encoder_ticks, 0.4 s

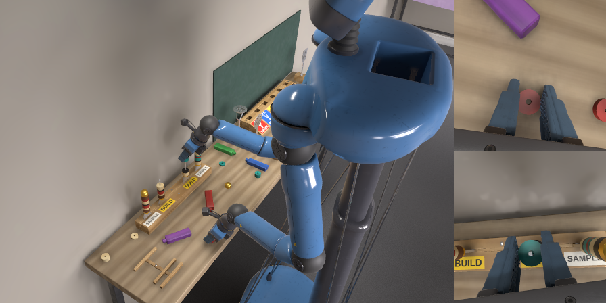R joints -15 8 103 -7 -81 -160, 575 -114 175, 50 1 -86, -9 -99 -6, 27. L joints -28 -25 105 -13 -53 -153, 356 114 19, 50 -6 -87, -11 -99 0, 27. Torso joints 782. Base. Camera -54 1046 1296, 27 -72 -64, -93 -38 3
1882,2134,3219,1968,1126,225,27,1729,1764,3248,1899,1447,307,27,782,0,0,2048

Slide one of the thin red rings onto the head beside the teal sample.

1861,2133,3152,1927,1176,242,0,1728,1764,3248,1898,1447,308,0,782,0,0,2048
